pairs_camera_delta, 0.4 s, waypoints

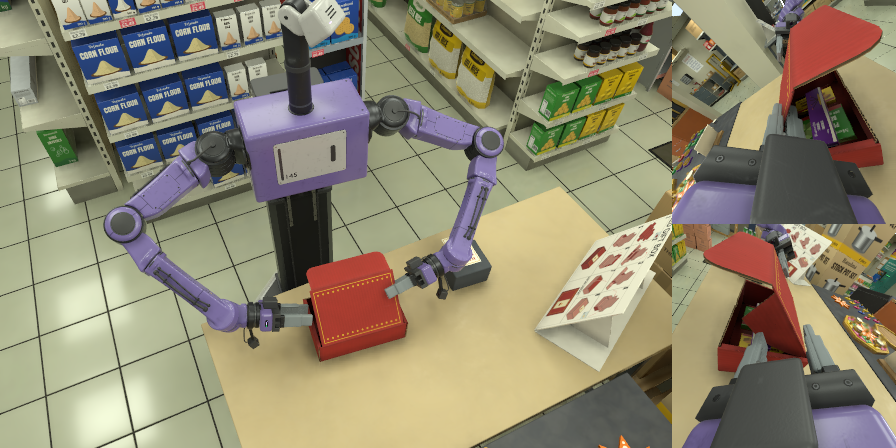R -81 240 1420, 97 3 24, 23 27 -94, 54. L 145 182 1449, -87 47 -12, -18 -7 98, 8. Base. Camera 2181, -1 -64 -77

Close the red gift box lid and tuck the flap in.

R: position x=-30 y=-19 z=-23 rotation rx=+8.7 ry=-9.7 rz=+9.5 grip=+8 | L: position x=+0 y=+2 z=+1 rotation rx=+0.1 ry=-1.0 rz=+0.1 grip=-2 | base forward=+0 left=+0 turn_left=+0.0
